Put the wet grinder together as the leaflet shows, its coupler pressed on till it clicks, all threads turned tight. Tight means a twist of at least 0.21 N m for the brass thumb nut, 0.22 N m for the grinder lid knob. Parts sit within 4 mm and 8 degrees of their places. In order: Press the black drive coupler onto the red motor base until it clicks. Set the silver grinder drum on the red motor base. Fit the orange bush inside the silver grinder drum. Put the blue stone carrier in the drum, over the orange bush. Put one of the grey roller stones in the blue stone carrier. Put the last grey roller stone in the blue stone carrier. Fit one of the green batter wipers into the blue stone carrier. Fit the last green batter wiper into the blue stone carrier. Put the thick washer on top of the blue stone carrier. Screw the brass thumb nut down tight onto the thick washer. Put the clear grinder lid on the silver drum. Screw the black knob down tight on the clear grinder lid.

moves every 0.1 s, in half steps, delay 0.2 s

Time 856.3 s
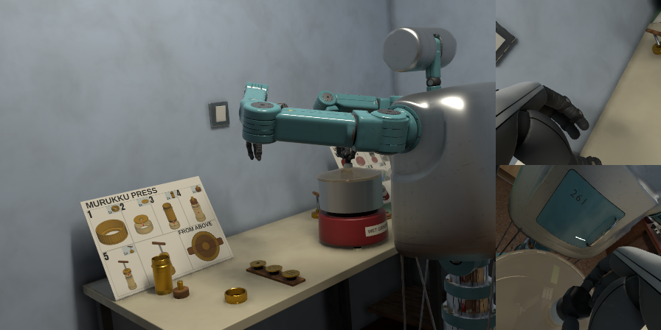C508 R577565668500600499529499404020t517521606i517569608m506543574e634529699 L502552654500600499528499404035t515478625i524428625m506429626e507520560

R500500506500598500500t500506499i501492498m500500497
R503500505500616500500m500500497
R502500504500618500500t501505499m500500497e604480530
R502500504500616500500m500500497
R503500503499612502500m500500497e578450507
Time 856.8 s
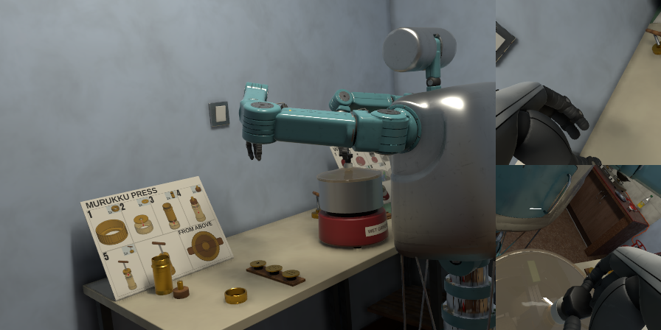C508 R577566669500600501453501412017t516524606i517568607m506544569e654526707 L502552654500600499528499404035t515478625i524428625m506429626e507520560

R504502501499604502500
R503502500499596502500m500500497e539438492
R504502498499592502500
R504500498499590502500e495446482
R503502497500592500500m500501498
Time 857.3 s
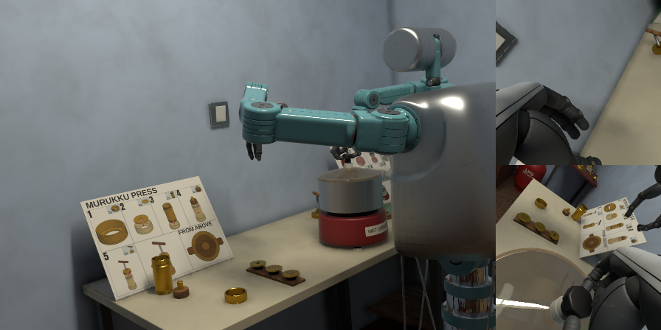C508 R578566670500600500402500482017t516524606i517568607m506544565e667513706 L503552654500600499528499404035t515478625i524428625m506429626e507520560

R503502497500600500500e450450475
R503502497500608500500
R501502496500614500500e406452455
R501502496503618500500
R500502494503620500500e392466438
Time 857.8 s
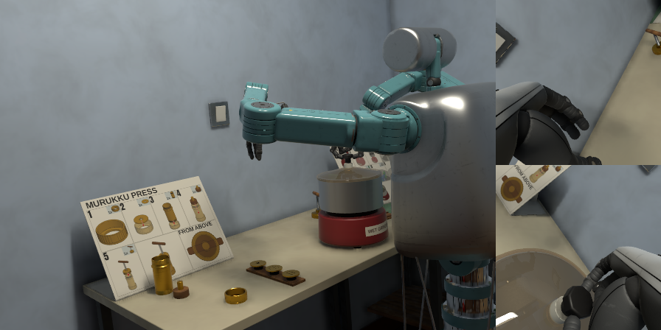C508 R579566670500600498424501566017t516524606i517568607m506545563e653501699 L503552654500600499528499404035t515478625i524428625m506429626e507520560

R498502496503614500500t501504499i501494499
R498500496501580498500t500501500i500498500
Rt500499500i500501500
R497502500500472500500
R497502503500418500500t501498500i500501500e561504537
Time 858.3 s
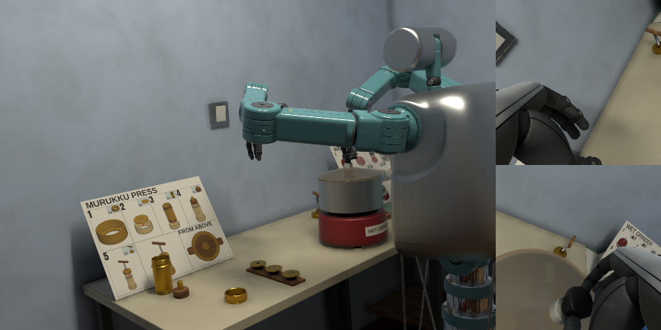C508 R579565669500600499491501600018t515524607i517570608m506545563e635496688 L502552654500600499528499404035t515478625i524428625m506429626e507520560

R497502503500390500500t501497500i500502500
R497500503500382500500t499495500i499505499m500500501
R497500503499382502500t498494500i499506500m500499505e604540554
R499500502499382502500t500497500i500504500m500498507
R497498500500392503500i500501500m500498508
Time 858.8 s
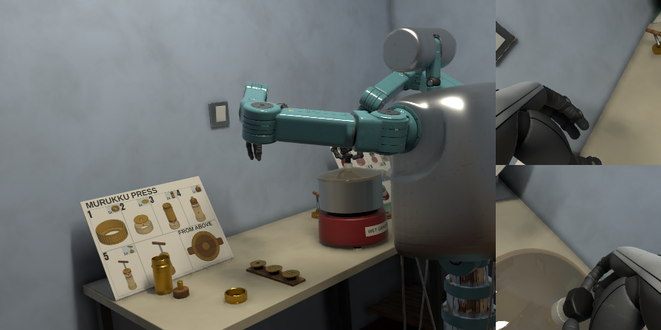C508 R578566670501600499417501556026t515518607i516575607m506544564e655502700 L502552654500600499528499404035t515478625i524428625m506429626e507520560

R497498500500402503500m500500506
R497498500499408502500m500501505
R496500499499410502500m500501502
R494500500499412502500m500501502e486574517
R496500499500404500500e461594514
